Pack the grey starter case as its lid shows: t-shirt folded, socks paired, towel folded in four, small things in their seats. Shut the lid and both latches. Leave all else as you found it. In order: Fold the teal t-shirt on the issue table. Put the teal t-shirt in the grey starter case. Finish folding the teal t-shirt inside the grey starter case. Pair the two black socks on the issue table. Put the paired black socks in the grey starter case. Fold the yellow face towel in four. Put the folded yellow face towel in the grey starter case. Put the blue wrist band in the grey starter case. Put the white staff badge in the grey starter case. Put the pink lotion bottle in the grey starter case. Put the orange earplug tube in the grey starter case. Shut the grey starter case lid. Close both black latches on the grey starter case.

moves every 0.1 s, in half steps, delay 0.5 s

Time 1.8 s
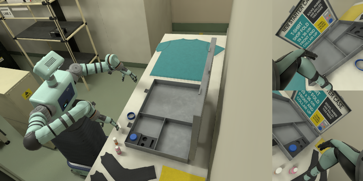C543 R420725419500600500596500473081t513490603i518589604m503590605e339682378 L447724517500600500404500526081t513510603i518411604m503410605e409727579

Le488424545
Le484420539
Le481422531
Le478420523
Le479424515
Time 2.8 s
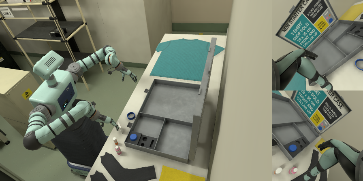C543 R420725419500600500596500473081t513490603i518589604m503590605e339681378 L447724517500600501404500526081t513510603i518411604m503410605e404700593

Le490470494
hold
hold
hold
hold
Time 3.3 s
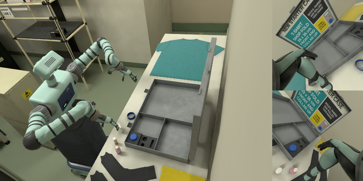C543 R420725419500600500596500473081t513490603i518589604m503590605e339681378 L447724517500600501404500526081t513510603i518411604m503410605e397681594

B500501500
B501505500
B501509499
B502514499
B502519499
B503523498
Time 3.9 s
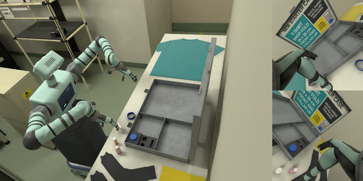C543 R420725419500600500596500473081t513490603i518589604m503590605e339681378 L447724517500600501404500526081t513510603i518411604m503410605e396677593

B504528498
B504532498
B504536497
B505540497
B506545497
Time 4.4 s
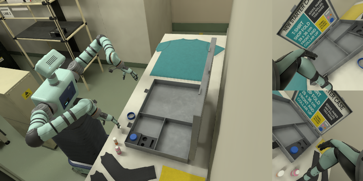C543 R422725424500600500596500473081t513490603i518589604m503590605e341681384 L449724522500600501404500527081t513510603i518411604m503410605e398677599

B506548496
B506551496
B507555496
B507558496
B507560496
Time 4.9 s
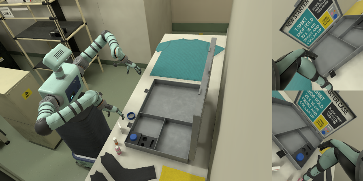C543 R429725440500600500596500472081t513490603i518589604m503590605e347681400 L456724538500600501404500528081t513510603i518411604m503410605e407677615

B508563496
B508566495
L500498504 B508567495
B509568495
B509570495
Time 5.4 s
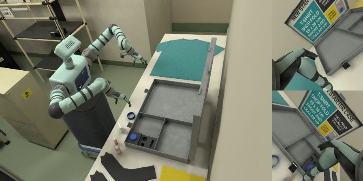C543 R439725465500600500596500471081t513490603i518589604m503590605e356681427 L468724563500600501404500529081t513510603i518411604m503410605e420677641

B509572495
B509572495
B509573495
B510573495
B510573494
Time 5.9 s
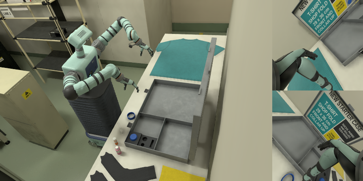C543 R451725494500600500595500469081t513490603i518589604m503590605e369681460 L482724591500600501405500531081t513510603i518411604m503410605e436677673

B509573494
B509572495
B509570495
B508569495
B508568495
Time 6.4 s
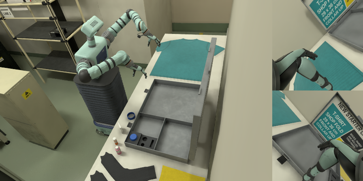C543 R468725532500600500594500467081t513490603i518589604m503590605e384681496 L501724628500600501406500533081t513510603i518411604m503410605e456677708

B508566495
B508564496
B508561496
B508558496
B507556496
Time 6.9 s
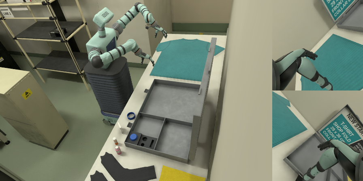C543 R484725565500600500594500465081t513490603i518589604m503590605e399681532 L520724661500600500406500535081t513510603i518411604m503410605e475677741

B506553496
B506549496
B506545497
B505542497
B505538497
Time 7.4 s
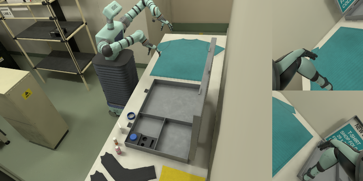C543 R499725595500600500593500464081t513490603i518589604m503590605e414681562 L536724690500600500407500536081t513510603i518411604m503410605e493677771

B505533497
B504529498
B503525498
B502521498
B501516499
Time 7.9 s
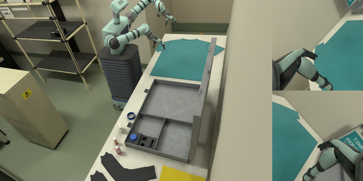C543 R511725617500600500593500462081t513490603i518589604m503590605e425681586 L549724712500600500407500538081t513510603i518411604m503410605e507677793

B501511500
B501506500
hold
hold
hold
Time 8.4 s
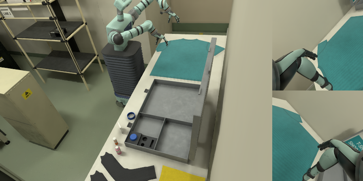C543 R517725629500600500592500461081t513490603i518589604m503590605e431681599 L556724723500600500408500538081t513510603i518411604m503410605e515677806

hold
hold
hold
hold
hold
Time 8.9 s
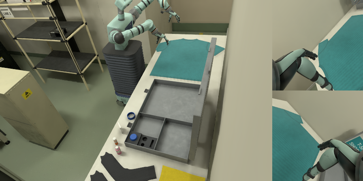C543 R519725632500600500592500461081t513490603i518589604m503590605e433681602 L558724727500600501408500538081t513510603i518411604m503410605e517677809

R488504493t500501500i500499500 L487504501t500499500i500501500
R477512487t500507502i500496501m500497500 L473514502t500493502i500504501m500503500
R466522482t500501501i500499501m500498500 L460524503t500499500i500501500m500502500
R460530477t500507501i500495501 L454532503t500493501i500505501
R457536472t500518503i500488503m500496501 L451538504t500482502i500512502m500505500
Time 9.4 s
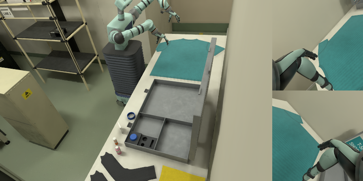C543 R519725632500600500592500461081t513490603i518589604m503590605e433681602 L558724727500600500408500538081t513510603i518411604m503410605e517677809

R457540472t500504500i500497500m500495500 L449542503t500495500i500506500
R457544474t500500499i500503498 L447546502m500505500
R455548473i500502498m500496500 L446552504t500502499i500501499m500505500
R454558470i500498498m500495500 L446562504m500505500
R454566470500498500500t500499499i500496498 L446568504t500497500i500504500m500505500
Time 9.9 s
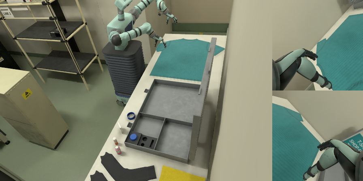C543 R512731628500600500592500461081t513493604i518586605m503588605e426683599 L550730727501600500408501538080t513506604i518414605m503412605e516678810

R455572473t500503500i500500499m500495500 L448574505499498502500t500498500m500501500
R459576475t500504500i500498500m500495500 L451578504t500489500i500508500m500503500
R463578479 L455582503t500499500i500501500
R466582482t500501500i500498500m500499500 L462584504t500495500i500503500m500503500e527550461
R472584484t500510500i500492500m500496499 L468586504t500503500i500497500
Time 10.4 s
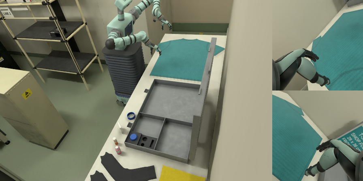C543 R502743621500600500592500461068t513500605i518579607m503582606e412688596 L538742728501600500408501538065t513499605i518422605m504420605e518681810

R475584488t500501500i500499500m500499500 L474584505t500503500
R483566493t500504500i500497500m500498500 L481568503
R490544498t500497500i500504500m500502501 L488546502
R494520500i500503500m500501500e515506500 L495522502
R497504503e509498499 L497504503
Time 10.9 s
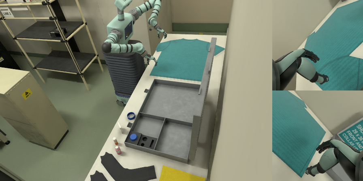C543 R490767613500600500593500462059t513503605i518575605m504575605e404694595 L524767729500600500407500538054t513493605i518428605m504425605e525693802

hold
hold
hold
hold
R499494502
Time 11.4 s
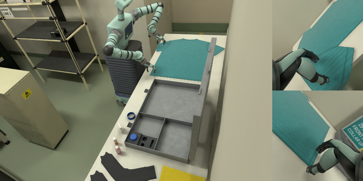C543 R486783611500600500593500462055t513506605i518573606m504574606e406699594 L520783729500600500407500538057t513495605i518426605m504425605e529706798

L501496503
hold
hold
R499496502
hold
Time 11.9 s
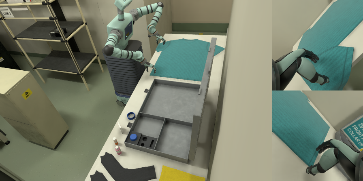C543 R486783611500600500593500462057t513505605i518574606m504574605e407699594 L520783729500600500407500538057t513495605i518426605m504425605e529706798

Rt500499500 Li500501500
R499498502t500506500i500495500m500497500 L497500501t500494500i500505500m500503500
R499500502t500500499i500499500m500498500 L497502503t500499500i500503500m500502500
R498504504t500502500i500497500m500497500 L497504503t500497500i500503500m500504500
R500506504t500503500i500496500m500495500 L495506502t500492500i500506500m500504500
R501506503t500504500 L495508502t500499500i500502500m500502500
R501508503t500504500i500496500m500495500 L497508503502500501500t500497500i500504500m500505500
R501510503t500504500i500497500 L497510503t500496499i500504500m500502500
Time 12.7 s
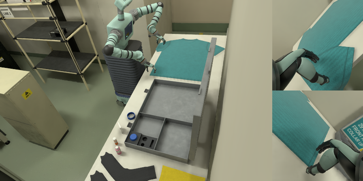C543 R486783611500600500593500462055t513506605i518573606m504573605e407699594 L520783729500600500407500538055t513495605i518427605m504426605e529706798

R499512502t500506499i500496499 L497512503t501484497i500511498m500506499
R499512502t501516497i500489498m500495498 L497514503t500500499i500501500m500501500
R498510504t500501500i500499500m500499500 L497512503t499503500m500501500
R497506503i500503501 L499508502t499506501i500495501
R497502501t499493501m500502501 L499504502
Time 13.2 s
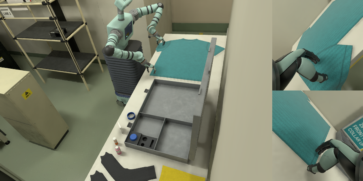C543 R487785611500600500593500462045t513510605i517568606m504567605e408701594 L519786729500600500407500538045t513489605i518433605m504431605e529708797

hold
Ri500502500m500501500 L499502502500500500500i500497500
R502500501m500501500 Lt500502501
hold
Ri501502500 Li500497501
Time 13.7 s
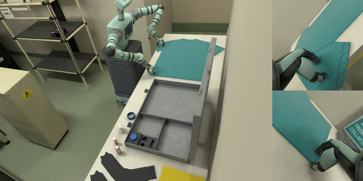C543 R487789612500600500593500462034t513517604i517563605m504564605e409703593 L519789730500600500407500538037t513485604i518437605m504435605e529711797

Rm500501501 Lt500502500m499500501
Ri501502500e492516499
Ri500502500m499502501e484528498 Lt500503500i501497500
Re486526498
Rt500501500m499500500e487526499 Lt500501500i501499500m500501501
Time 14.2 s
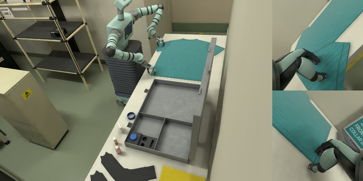C543 R487789612500600500593500462038t513514604i517564605m504565605e410703593 L519789730500600500408500538038t513486605i517436605m504435605e529711797

R505502509499498497500t500503500i500499500m500499500e478554500 L499502502499500497500t500496500i500503500m500502500
R503502508497498492500t501512498i500493499m501496499e455590505 L499504502498500495500t501488498i499508499m500504499
R496500494497502492500t500503500i500495500m501496500e453580509 L502504501t502476494i499515497m500508498
R496500490498504495500t500507499i500495500 L502504501499500497500t504467487i499522493m501512496
R502500496t501515496i499490498m500494499 L504502500t503472488i500519493m501512497
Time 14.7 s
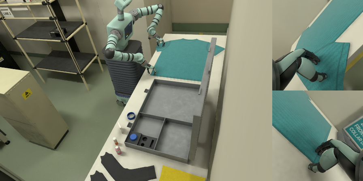C543 R487789612500600500593500462039t513514604i518566605m503565605e407707593 L519789730500600500408500538039t512486605i518435605m503435605e529711797

R503500499t502528490i499482495m500490497 Lt501488496i500510497
R503498499t503529487i499480493m500488496 L502498501t501492498i500509498
R502496501t502519491m500491498 L502498501t500496499i500507499m500501501
R502496501t502516492i500486495m500493499 L504500500t500496499m500501501
R504498500t502514494i501487496 L504500500t499499500i500505499e502494494
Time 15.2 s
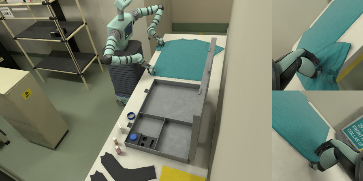C543 R487789611505600498592495462026t513522604i518559605m504561605e399722594 L519790729503600499408503538002t514463599i517450602m504446602e529712797

Rt503517491i500484494m500492498 Lt499496499i499506498m500502500
R504498502t502516493i500485495m500493498 L504500500t500497500i499505499
R504496500t502518491i500483493m500492497 L504500500t501489495i499510496m500504499
Rt502518491i500484493 L504500500t502483492i499513494m500506498
R503498499t502522488i497481491m501490496 L504500500t503478488i499517492m500507497
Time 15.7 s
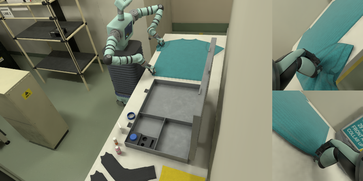C543 R488790611505600498592495462000t514538600i517550603m504551603e399722594 L521790729503600499408504538000t515463601i518451604m504450603e529712797

R504498500 L504500502t503477487i500518491m500507497
Rt502523487i499480491 L504500502t503476486i499519491m500507497
R503498499t503524486i501479490m500491496 L504500500t503476486m500507497
hold
Lt504475486i499520490m500507497
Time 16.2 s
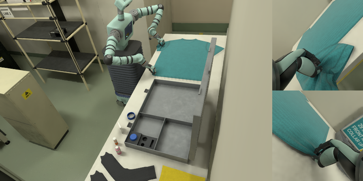C543 R490789610505600498592495462000t516538601i519549604m503549604e400723594 L522790728503600499408504538000t513464601i517452604m504453603e529711796

Rt501525486i498478490 Li499521490
Rm501493497 Lm501508497
hold
Rt502525485i500477489m501492497 Lt504474485i498522489m501508496
R500496500m500492496 L500494500
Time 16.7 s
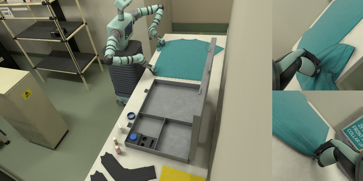C543 R491789610505600498592495462000t516538601i519550605m503546603e400723594 L523790728503600499408504538000t513463601i517452604m503454603e529711796

R502488501t502526484i500476488 L503484499m500508496
R504480500501500503500 L508468497
R505474498500500504500m501492496 L510456496501500503500t504473484m501509496
R507470499500500504500 L515452495i499523489
R510470497502500505500 L520452493500500504500
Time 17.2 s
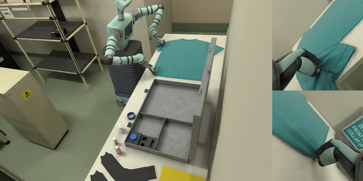C543 R491789610505600498592495462000t515538602i516550605m504545604e401723594 L523789728503600499408504538000t514463602i518452605m504455603e529710796

R512474496504500506500 L525454491502500505500e494456504
R515476495504500506500 L528458490502500505500t504472483i499523488e494460500
R516478493501500507500 L531460489502500505500m499509495
R517480494501500507500 L533462488501500507500
R520482493503500508500 L536466486503500508500
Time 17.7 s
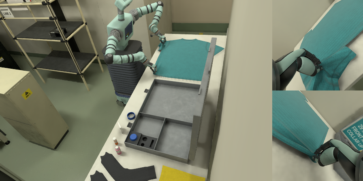C543 R492784609502600499592498462000t516538602i517550605m503543603e402720594 L526780727502600499408502538000t513463602i517452605m504455604e528704798

R520482493504500510500 L538468485503500508500
R520484493504500510500 L538472485503500510500i499524488
R523486492503500510500 L541474484504500510500
R523486492503500510500 L544476483504500510500
R525488493504500510500 L544480483504500510500t505471483
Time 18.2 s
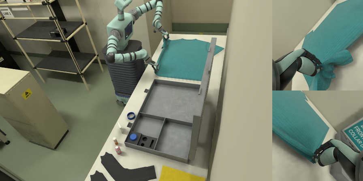C543 R497778607495600502592505462000t516538602i517550605m503543603e407718593 L535770723495600502408495538000t513463602i517453605m502456604e527694799

R520490493503500508500 L538484487503500508500m503509496
R515494495502500505500 L527488492501500507500
R507496499501500503500 L513492495i498524487
hold
Lm499510494
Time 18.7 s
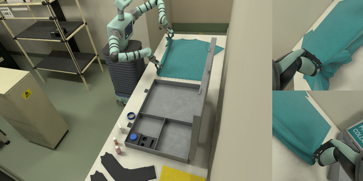C543 R503775605485599506591516463000t516538602i517550605m503543603e415718593 L546763718485599507409484538000t513463602i517453606m501456604e527690796

hold
R499496502
hold
hold
L498498504
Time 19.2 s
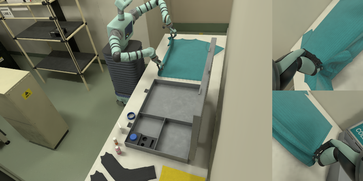C543 R506775604481598508591521463000t516538602i517550605m503543603e420719594 L551761716481598508410479537000t514463603i519453606m506456605e527689792

hold
hold
hold
L499498502
hold
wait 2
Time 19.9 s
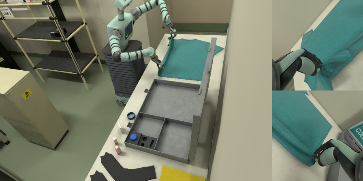C543 R506775604481598508591520463000t516538602i517550605m503543603e420719594 L551762716481598508410479537000t514463603i519453606m506456604e527690793

hold
R504498500499500502500 L510498497501500503500
R510498497 L523500492502500505500
R517500494501500503500 L538506487501500507500
R522500494 L545510484503500508500
R523502492 L548512483503500508500
R521504491499500502500 L546512482503500508500
R521504491501500503500 L546516482503500508500
R523506492 L545520484501500507500
R523508492e531504508 L543522485502500505500
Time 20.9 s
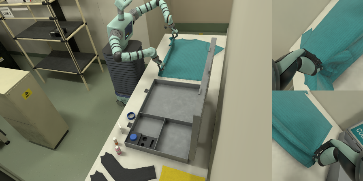C543 R508775603480598508590522463000t516538602i517550605m503543603e423720594 L556763714477597509410475537000t514463603i519453606m506456604e528691789

R522510494499500502500e530502510 L541526484502500505500
R522510494 L538530485502500505500
R520512493 L537534489502498505500
R520516493500500500500 L532538489503498503500
R517516494 L530536491501500503500
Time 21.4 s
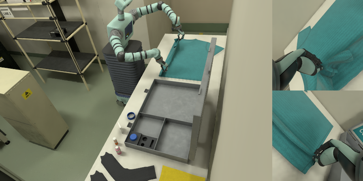C543 R515777600478597510590524464000t516538602i517550605m503543603e430722596 L569768709469594513413466536000t514463603i519453606m506456604e531699778

R512512496 L522530494501500503500
R509508499 L512522496
R504502502 L503508499
L497500503
hold
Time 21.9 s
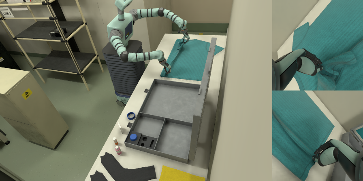C543 R522781597476597510590526464000t516538602i517550605m503543603e437723599 L580777704462591516415459534000t514463603i519453606m506456604e530710762

hold
hold
hold
L494494504
hold
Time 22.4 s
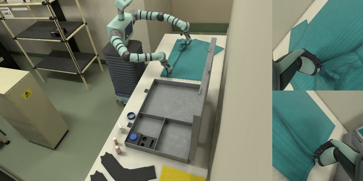C543 R524784596476597510590526464000t516538602i517550605m503543603e439725600 L584782703461591516416457534000t514463603i519453606m506456604e527717753

hold
L494496504
hold
hold
hold
hold
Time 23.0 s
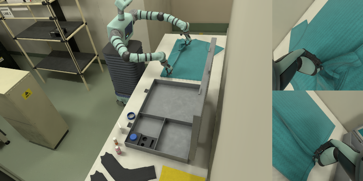C543 R524784596476597510590525464000t516538602i517550605m503543603e439725600 L584782703461591516416458534000t514463603i519453606m506456604e528717754

hold
R497502501 L497506503
R497508501 L498514504
L498510504
hold
L494496504
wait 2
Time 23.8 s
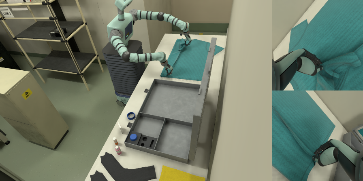C543 R524785596476597510590525464000t516538602i517550605m503543603e439725600 L584783703461591516416458534000t514463603i519453606m506456604e527717754

hold
hold
hold
R498496504
hold
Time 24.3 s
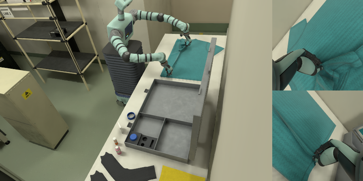C543 R524786596476597510590525464000t516538602i517550605m503543603e439726600 L584785703461591516416458534000t514463603i519453606m506456604e527718753

hold
R502490501499500497500i499476489 L501488503498500495500
R504486500498500495500t500516491i499484493m501500499 L504482500496500490500t501481490i497515492m498504497
R502488501498500495500t498495500i500500499m500511502 L502484501t499503499i498498498m498492500
Rt497480502i501511500m500515502 Lt499519502i500487500m498484501
Rt497477502i501513500m500517502 Lt499523502i502486500m500484501
Rt498481502m500513501 Li502487501m500489501
R498494504t500497501i501500500m500501501 L496494505499500497500t500502500i501501500m500501500
R498480504499500497500t500498500i500502500m500503500 L494482504497500492500t500502500i501499500m500498500
